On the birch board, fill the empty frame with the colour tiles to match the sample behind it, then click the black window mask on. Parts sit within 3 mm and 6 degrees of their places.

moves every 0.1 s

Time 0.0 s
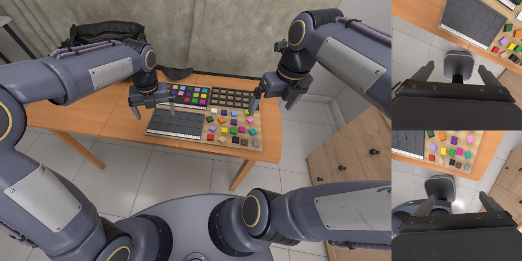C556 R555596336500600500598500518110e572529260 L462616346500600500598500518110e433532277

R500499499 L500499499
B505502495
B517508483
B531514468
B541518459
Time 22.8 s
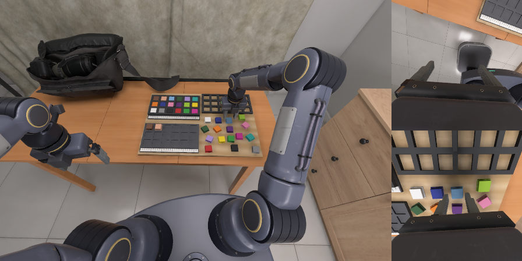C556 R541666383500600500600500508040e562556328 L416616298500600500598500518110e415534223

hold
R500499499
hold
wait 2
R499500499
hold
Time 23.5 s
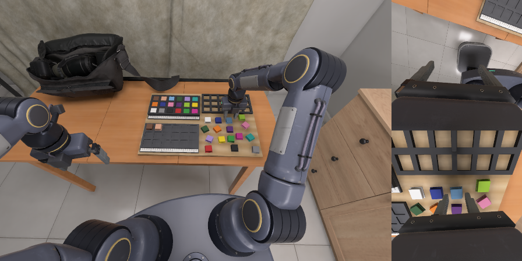C556 R541666383500600500600500508040e562556328 L416616298500600500598500518110e415534223

hold
hold
R500505499500501500500
R500510499500502500500
R500512499
R500510499
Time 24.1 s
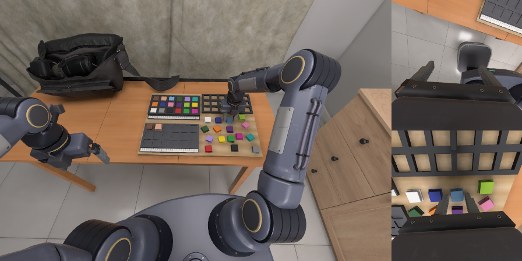C556 R540670383500600500600500506040e561558329 L416616298500600500598500518110e415534223

hold
hold
hold
R501500499500500500460
hold
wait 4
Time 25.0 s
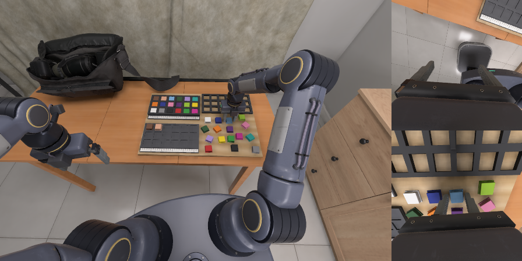C556 R541671383500600500600500506040e561559330 L416616298500600500598500518110e415534223

hold
R500499499
hold
hold
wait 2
R499489499
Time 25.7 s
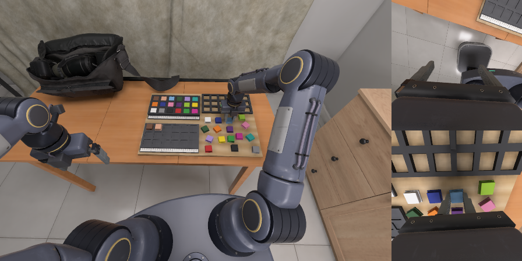C556 R541671383500600500600500506029e561559330 L416616298500600500598500518110e415534223

R495479499
R480475496500501500500
R463480493499501499500
R452488492499501499500
R449495491498502499500e474501505
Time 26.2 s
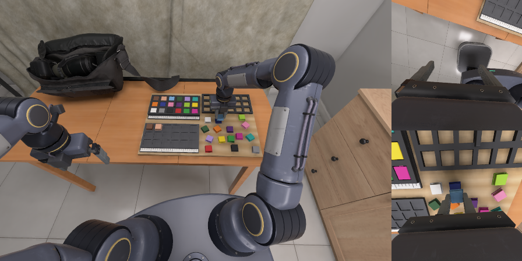C556 R525662380501600499600499504029e554554327 L416616298500600500598500518110e415534223

R449498491498502499500e473504506
R449499491499501498500e470505506
R448499491499501499500
R449499491499501499500
R448499491498502499500
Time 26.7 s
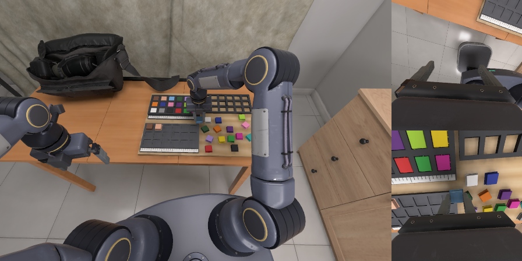C556 R499662376504600496600496502029e539556330 L416616298500600500598500518110e415534223

R448500491
R450500491499501499500
R450500491499501499500
R448500491499502499500
R451502491499502499500
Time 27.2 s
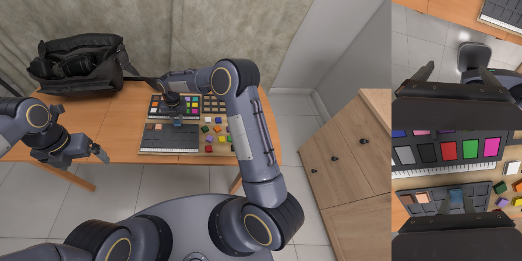C556 R473662371507600493600493499029e521562330 L417616298500600500598500518110e416534223

R460505492
R471507494
R485505497
hold
R501499500500500500500
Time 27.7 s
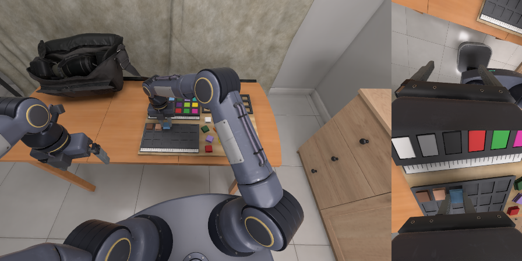C556 R462665369507600493600493499029e511568330 L417616298500600500598500518110e416534223

hold
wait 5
R502499500
hold
hold
hold
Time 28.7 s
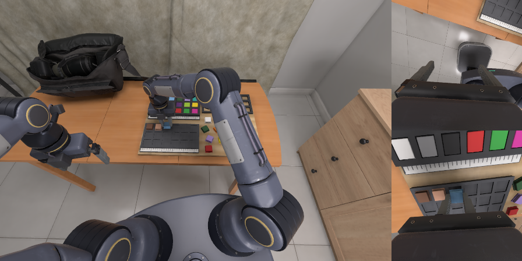C556 R462664369507599493600493498029e511568330 L417616298500600500598500518110e416534223

R501506499
R500512499500499500500
R500511501
R499504502501500502500
R500502501505500505500
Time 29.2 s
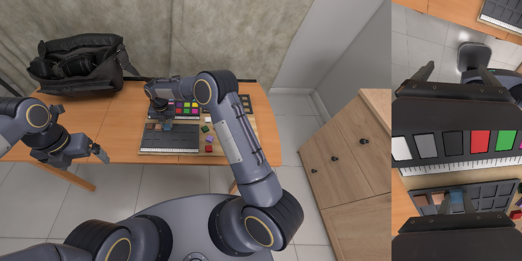C556 R462668370506600493600494499029e510570331 L417616298500600500598500518110e416534223

R501502500508500507500
R501502499506500505500
R501500500
hold
hold
R501499500500500500510
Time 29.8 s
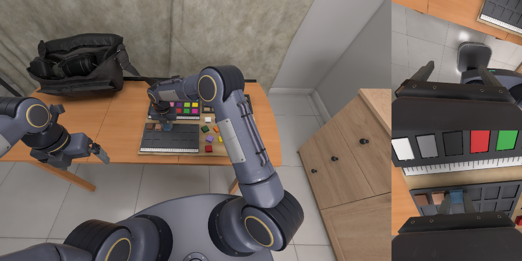C556 R462669370500600500600500499029e513567330 L417616298500600500598500518110e416534223

R501499500500500500506
hold
hold
hold
hold
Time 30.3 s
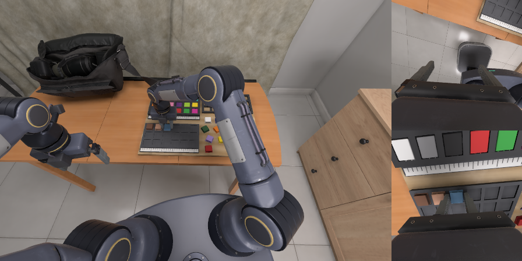C556 R462669370500600500600500499035e513567330 L417616298500600500598500518110e416534223

hold
hold
R503491499
R507483499500499500496
R523482498501493500500
R540488498500486500500
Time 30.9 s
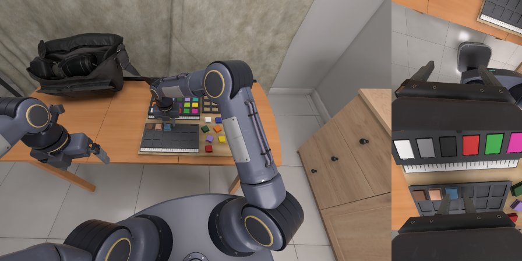C556 R468664370500600500600500506031e517562329 L417616298500600500598500518110e416534223

R551493498500482500500
R552496498500482500500e542487501
R553498497500481500500
R553500498500481500500
R552501498500481500500
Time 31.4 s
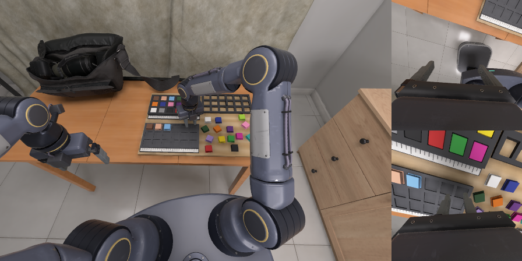C556 R494663369500600500593500538031e537555328 L416616298500600500598500518110e416534223

R551503498500483500500
R540507498500489500500
R530510498
R515507499
R506502499
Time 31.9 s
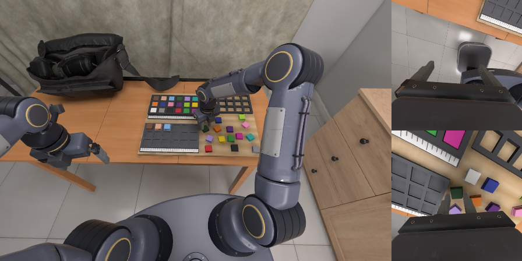C556 R509666369500600500587500550031e549554328 L416616298500600500598500518110e415534223

hold
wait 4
R499499500
hold
hold
hold
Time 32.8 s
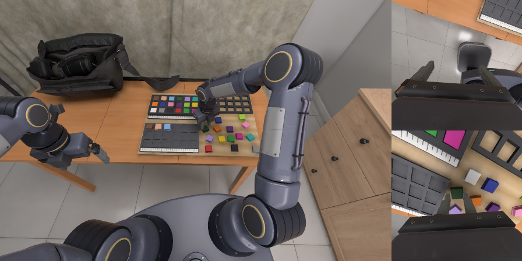C556 R509666369500600500587500550031e549554328 L416616298500600500598500518110e415534223

R501506499
R501511499
R501513499
R500510499
hold
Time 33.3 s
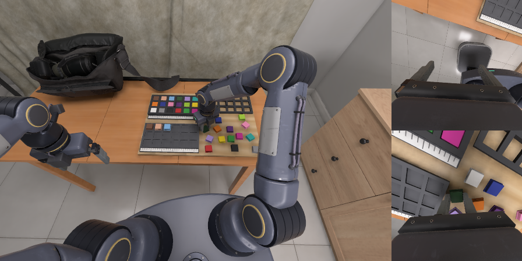C556 R509671369500600500587500550031e548556330 L416616298500600500598500518110e415534223

R501502499
hold
R501499499500499500469
hold
R500499500500500500500
hold
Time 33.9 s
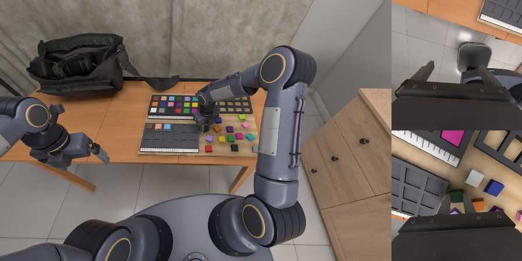C556 R509671369500600500587500550029e548556330 L416616298500600500598500518110e415534223

hold
hold
R500489499
R496479499500501500500
R480476499499507499500
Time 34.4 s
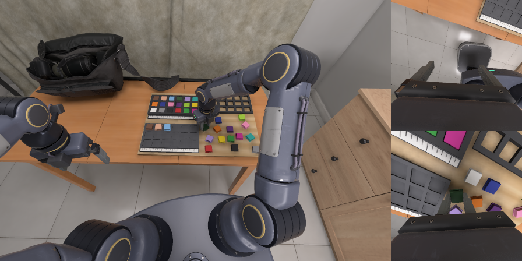C556 R508666369500600500587500549029e548554328 L416616298500600500598500518110e415534223

R464481500498514497500
R452488501498518496500
R450495501498519497500
R449499500499519497500
R452501500499518497500
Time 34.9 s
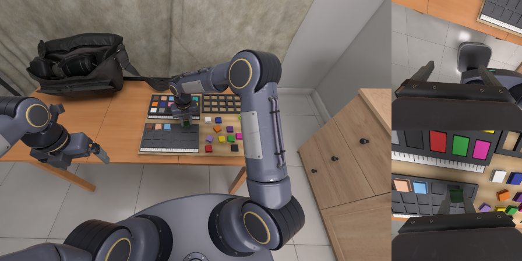C556 R483662369506600496598495519029e530557329 L416616298500600500598500518110e415534223

R459504500498518497500
R472507499498517498500e476518506
R485505499499511499500
R495502499500505500500
hold
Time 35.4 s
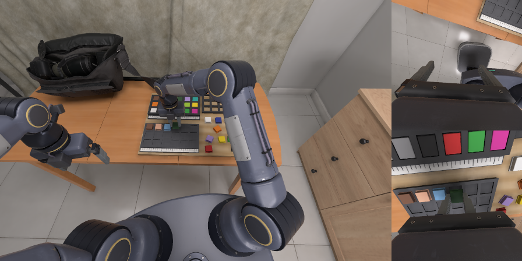C556 R473664369507599492600493499029e519564330 L417616298500600500598500518110e416534223

hold
R501499500
hold
R501503500
R501509499
R500511500
R499507501501500501500
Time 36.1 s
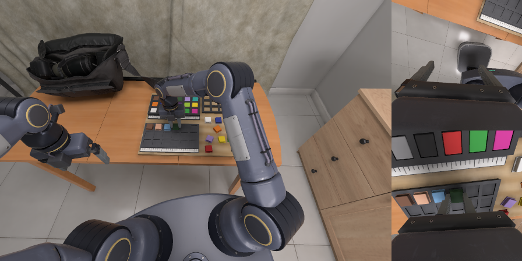C556 R473667369507599492600493499029e518565331 L416616298500600500598500518110e416534223

R499503502504500503500
R500502500507500506500
R500502499507500506500
hold
hold
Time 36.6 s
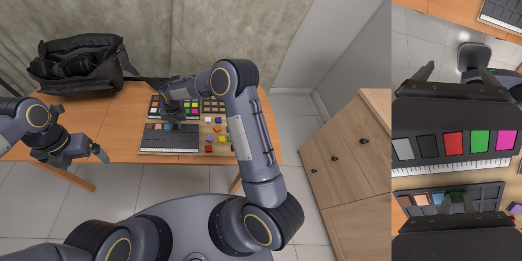C556 R473669370500600500600500499029e520562330 L416616298500600500598500518110e415534223

hold
R500499500500500501510
R500499500500500501506
hold
hold
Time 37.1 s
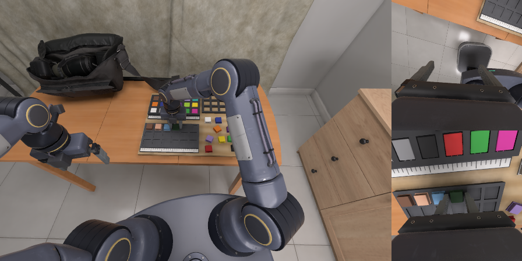C556 R473669370500600500600500499035e520563330 L416616298500600500598500518110e416534223

R500500499
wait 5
R501499499
hold
R502499499
hold
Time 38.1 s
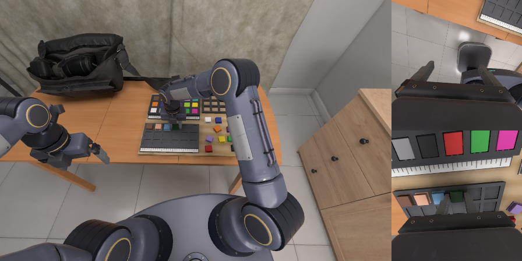C556 R473669370500600500600500499035e521562330 L417616298500600500598500518110e416534223

hold
hold
R502491499
R506483497500501500505
R520482492500505500500
R535488486500511500500
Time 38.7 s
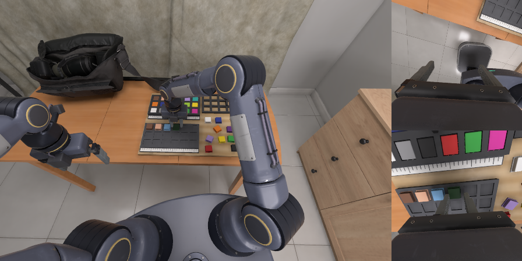C556 R476664368500600500600500497035e524558328 L417616298500600500598500518110e416534223

R545493483500514500500
R546497482500514500500
R546499483500514500500
R546500482500515500500
R546501482500515500500
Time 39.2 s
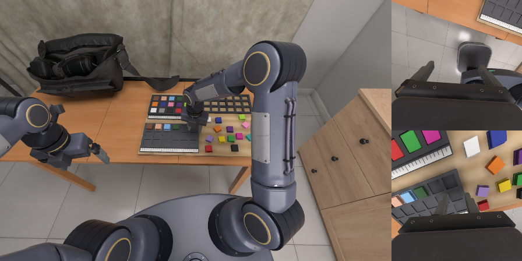C556 R499663360500600500596500471040e537547321 L416616298500600500598500518110e416534223

R543503483500513500500
R536507486500508499500
R525510490
R513507495
R505502498500500500500
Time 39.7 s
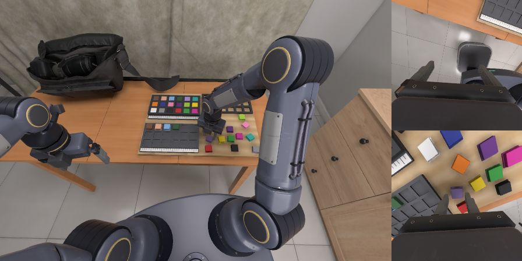C556 R514666355500600500592500460040e543544318 L416616298500600500598500518110e415534223

hold
hold
R500505499
R500511499
R501513499
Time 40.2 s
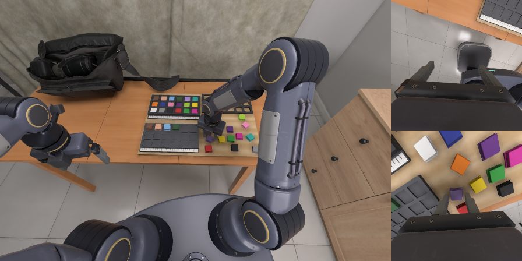C556 R514669354500600500592500460040e542545319 L416616298500600500598500518110e415534223

R501510500
hold
hold
hold
R500500499500500500460
hold
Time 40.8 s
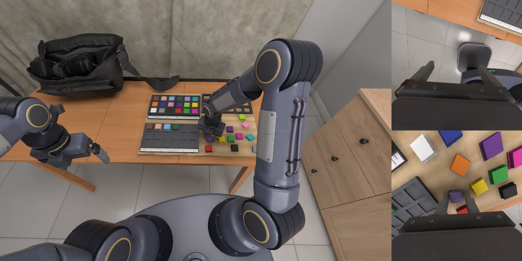C556 R515671355500600500592500460040e541547321 L416616298500600500598500518110e415534223

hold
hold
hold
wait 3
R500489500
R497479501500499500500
